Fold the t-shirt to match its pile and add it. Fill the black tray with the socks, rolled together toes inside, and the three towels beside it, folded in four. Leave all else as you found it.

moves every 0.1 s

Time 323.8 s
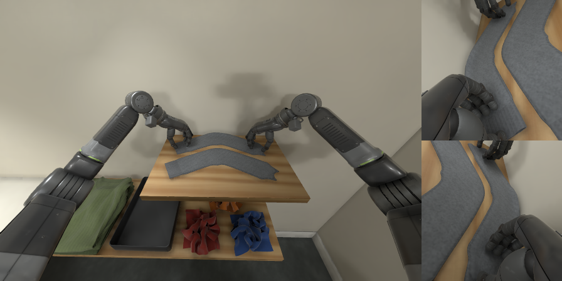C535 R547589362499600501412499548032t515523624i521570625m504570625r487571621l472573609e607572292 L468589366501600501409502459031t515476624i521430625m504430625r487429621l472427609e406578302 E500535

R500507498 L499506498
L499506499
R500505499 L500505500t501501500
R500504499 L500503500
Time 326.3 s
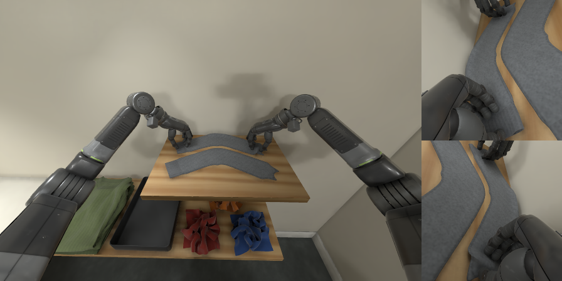C535 R546590362499600501412498548019t515529625i521562626m504562626r487566621l472566609e607572292 L469589367501600501409502459024t515474624i521434625m504436625r487436621l472433609e406578303 E500535

Rt500505500i500494500m500494500r500496500l500495500 L503502500t500496500i500504500m500505500r500505500l500506500
R498502500t500505500i500494500m500494500r500496500l500495500 L502502500t500495500m500505500r500505500l500506500
R498502500t500505500i500494500m500494500r500496500l500495500 L503502500t500495500i500504500m500505500r500505500l500506500
R498502500t500506500i500494500m500494500r500496500l500495500 L503502501t501495500i500504500m500505500r500505500l501506500
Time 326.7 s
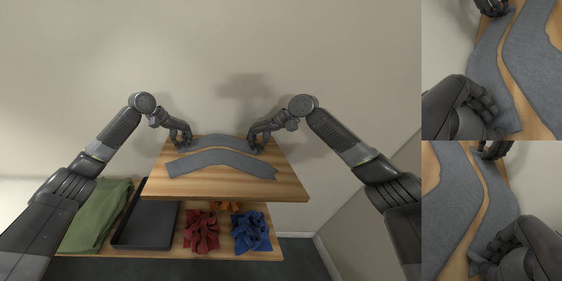C535 R545590362499600501412498548006t515534625i521555626m504555626r487561621l472560609e606572293 L470589367501600501409502459015t514470624i521438625m504442625r487442621l472441609e407578304 E500535

R499502500t500506500i500494500m500494500r500496500l501495500 Lt501495500i500504500m500505500r500505500l501506500
R499502500t500506500i500494499m500494500r500496500l501495500 L502502500t501494500i500504500m500505500r500505500l500506500
R498502500t500508499i500494498m500494499r500496500l500495500 L503502500t500494500i500504500m500505500r500505500l500506500
R498503500t500509497m500497498r500493500l500494500 L503502501t500494500i500505500m500506500r500505500
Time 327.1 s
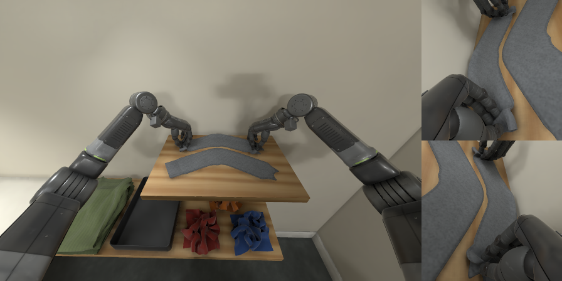C535 R544589363499600501412498548000t515536626i521551626m504550626r487555621l472553609e606572294 L471589367501600501409502459004t515464625i521443625m504448626r487449622l472449610e408578304 E500535

R498503500t501517494i499491496m500496497r500491500 Lt500493499i500505500m500506499r500505500
R498502500t502524491i498487495m501494497 L501502500t500493499i500505500
Rt502526490i498486494m501493496 L501501500t500496499i500505500m500504499
Lt501497499i500506499
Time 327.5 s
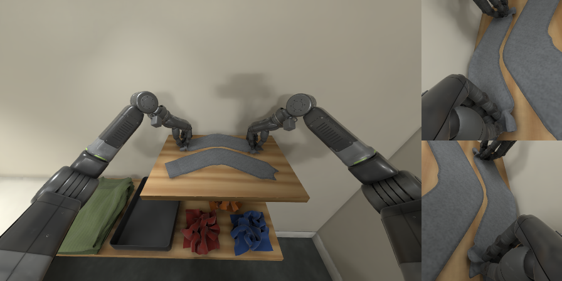C535 R544589363499600501412498548000t515537626i519551626m504550626r487547621l472549609e605572294 L471589368501600501409502459000t514464625i521447626m504451626r487453622l472451610e408577304 E500535

Lt501495499m500502499
Rm500493497 Lt501487496i499505498m501504498
Lt502479493i499508496m501505497
Lt503474490i499511495m501507496
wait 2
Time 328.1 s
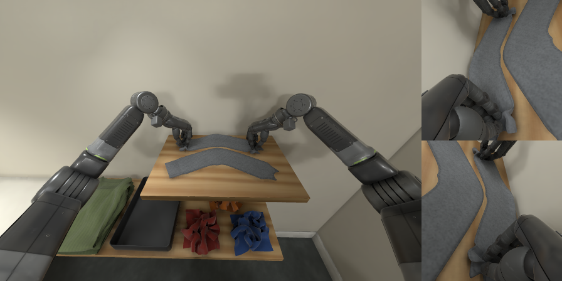C535 R544589363499600501412498548000t514537625i519551626m504550626r487547621l472549609e605572294 L471589368501600501409502459000t516462625i522448626m504451626r487453622l472451610e408577304 E500535

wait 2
R500497498 L500497497
R500493496 L499492496
R500486494 L499486494
R500481493 L499481493
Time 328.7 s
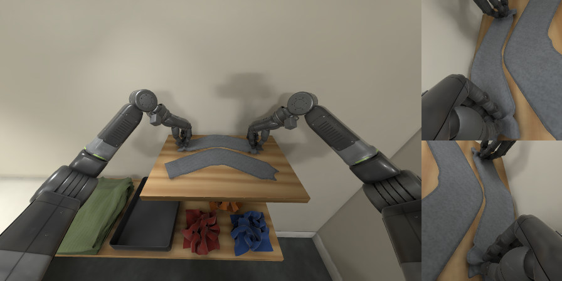C535 R544587362499600500412499548000t514537625i519551626m504550626r487547621l472549609e605571293 L471587366501600501409502459000t516461625i523448626m504451626r487453622l472451610e408576304 E500535

R499478492 L500479492500501499500
R499479493 L500479493
R499479494 L500479493499500500500
R500479494 L499479494
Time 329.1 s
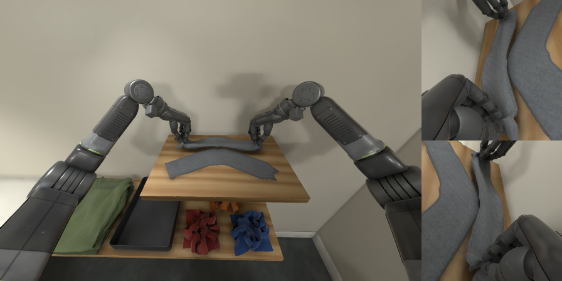C535 R544579360499600501412499548000t514537625i519551626m504550626r487547621l472549609e605567294 L471579364502600500409502459000t516461625i523448626m504451626r487453622l472451610e408573305 E500535

R500479494 L499479494
R499479494 L500479494
R499479494 L500479494
R499479494 L500479494
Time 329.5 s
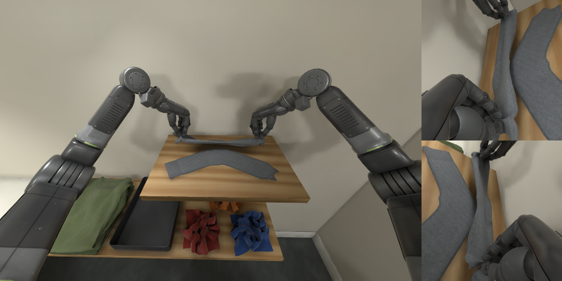C535 R544571358499600501412499548000t514537625i519551626m504550626r487547621l472549609e605564295 L471571362502600500409502459000t516461625i523448626m504451626r487453622l472451610e409569306 E500535

R500479494 L499479494
R500479495 L499480494
R500481495 L499482495
R499484495 L500484496
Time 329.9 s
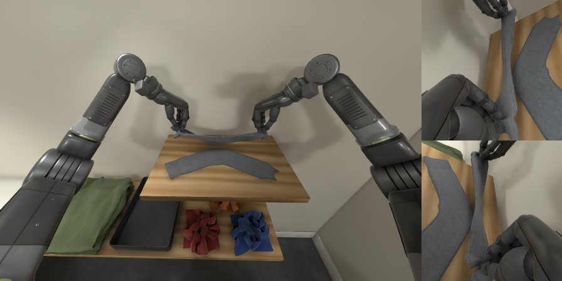C535 R544564356499600501412499548000t514537625i519551626m504550626r487547621l472549609e604560296 L471564360502600500409502459000t516461625i523448626m504451626r487453622l472451610e409564307 E500535

R499488496 L500487497
R499491497 L499490497
R500494498
hold
